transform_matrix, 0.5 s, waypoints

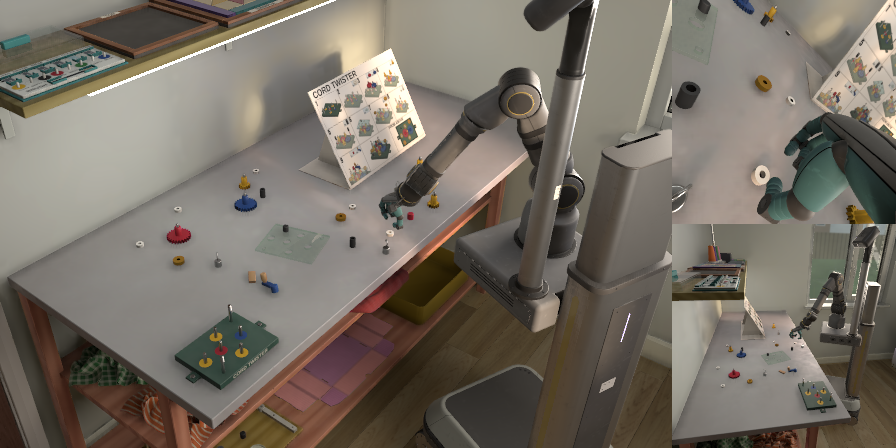R 353 260 36, 0 0 -100, 100 0 0, 18, tips 14 18 90, 14 60 91, 5 36 63. Base. Camera -951 1144 1110, 72 -40 -57, -48 -88 0
matrix: -0.001 1.000 0.002 0.353 1.000 0.001 -0.002 0.260 -0.002 0.002 -1.000 0.036; gripper: 0.018; thumb: 0.014 0.018 0.090; index: 0.014 0.060 0.091; middle: 0.005 0.036 0.063
base: 0.000 0.000 0.000

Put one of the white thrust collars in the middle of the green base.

matrix: 0.000 1.000 -0.005 0.354 1.000 0.000 0.001 0.258 0.001 -0.005 -1.000 -0.001; thumb: 0.014 0.019 0.091; index: 0.014 0.061 0.091
